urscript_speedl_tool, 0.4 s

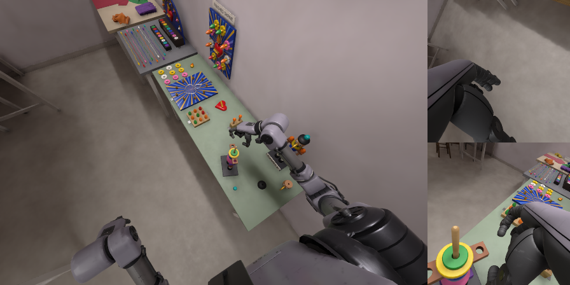R 125 662 305, -18 95 -24, -72 4 70, 29, tips 15 16 108, 24 77 110, 5 43 72, -11 41 64, -27 38 58. L -345 661 -111, -8 90 -43, 42 -36 -83, 96, tips 15 12 123, 26 -105 124, 5 -106 125, -16 -106 122, -40 -102 103. Base. Head -28 66. Camera 935, 0 91 41, 100 0 0

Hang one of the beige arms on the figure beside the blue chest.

speedl(in_tool([-0.182, 0.111, -0.025, -0.21, -0.03, 0.63]), a=5) # right
rq_move(176) # right
set_thumb([0.000, 0.000, 0.000]) # right
set_index([0.000, 0.000, 0.000]) # right
set_middle([0.000, 0.000, 0.004]) # right
set_ring([0.000, -0.002, 0.003]) # right
set_little([0.000, -0.001, 0.003]) # right
speedl(in_tool([0.000, 0.000, 0.000, 0.00, 0.00, 0.00]), a=5) # left
rq_move(0) # left
set_thumb([0.000, 0.000, 0.000]) # left
set_index([0.000, 0.000, 0.000]) # left
set_middle([0.000, 0.000, 0.000]) # left
set_ring([0.000, 0.000, 0.000]) # left
set_little([0.000, 0.000, 0.000]) # left
set_base([0.000, 0.000, 0.000])
set_head([0.00, 0.00])
